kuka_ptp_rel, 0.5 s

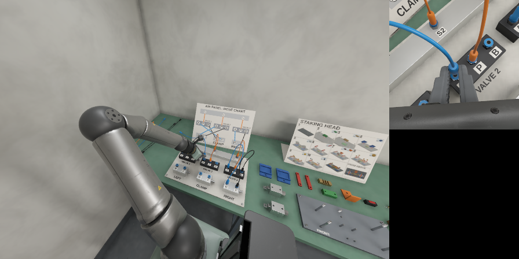R joints 12 43 -59 132 -15 8 86, 129 -439 92, -40 -50 -76, -78 63 0, 11. Torso joints 507. Base. Head -67 39. Camera -33 71 730, 31 -71 -63, -92 -40 0

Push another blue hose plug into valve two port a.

PTP_REL {A1 0.65, A2 1.25, A3 0.90, A4 0.03, A5 0.54, A6 -1.10, A7 0.37}
GRIP(0.4)
